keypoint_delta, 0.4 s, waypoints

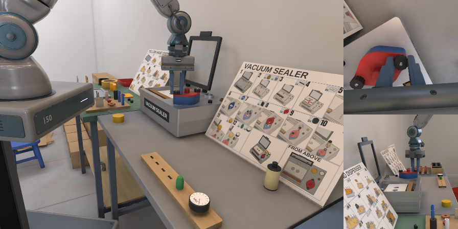R 23 177 791, 0 100 0, -100 0 -9, 22. Camera 337, 1 32 95, 100 -3 0

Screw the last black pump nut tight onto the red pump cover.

R501499499476500496520500504
